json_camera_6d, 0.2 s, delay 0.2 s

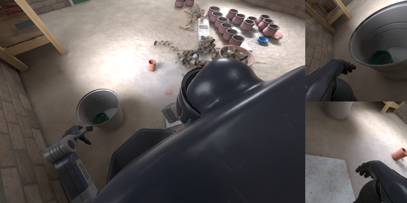R 261 6 822, 6 59 81, -88 -36 32, 91, tips 15 -6 125, 21 100 125, 4 99 125, -12 100 122, -28 100 105. L -399 199 596, 0 49 87, 68 64 -36, 96, tips 15 12 123, 21 -106 124, 4 -106 125, -13 -107 122, -28 -104 102. Camera 864, 0 -49 -87
{"right": {"position": [0.261, 0.006, 0.822], "rotation": [-0.476, 0.726, -0.497, -0.878, -0.355, 0.321], "gripper": 0.091, "thumb": [0.015, -0.006, 0.125], "index": [0.021, 0.100, 0.125], "middle": [0.004, 0.099, 0.125], "ring": [-0.012, 0.100, 0.122], "little": [-0.028, 0.100, 0.105]}, "left": {"position": [-0.399, 0.199, 0.596], "rotation": [0.730, -0.597, 0.333, 0.684, 0.637, -0.356], "gripper": 0.096, "thumb": [0.015, 0.012, 0.123], "index": [0.021, -0.106, 0.124], "middle": [0.004, -0.106, 0.125], "ring": [-0.013, -0.107, 0.122], "little": [-0.028, -0.104, 0.102]}}

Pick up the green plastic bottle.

{"right": {"position": [0.374, 0.006, 0.838], "rotation": [-0.373, 0.767, -0.521, -0.915, -0.212, 0.343], "gripper": 0.090, "thumb": [0.015, -0.006, 0.124], "index": [0.021, 0.100, 0.125], "middle": [0.004, 0.099, 0.125], "ring": [-0.013, 0.100, 0.122], "little": [-0.028, 0.100, 0.105]}, "left": {"position": [-0.399, 0.199, 0.597], "rotation": [0.730, -0.597, 0.333, 0.684, 0.637, -0.356], "gripper": 0.096, "thumb": [0.015, 0.012, 0.123], "index": [0.021, -0.106, 0.124], "middle": [0.004, -0.106, 0.125], "ring": [-0.013, -0.107, 0.122], "little": [-0.028, -0.104, 0.102]}}
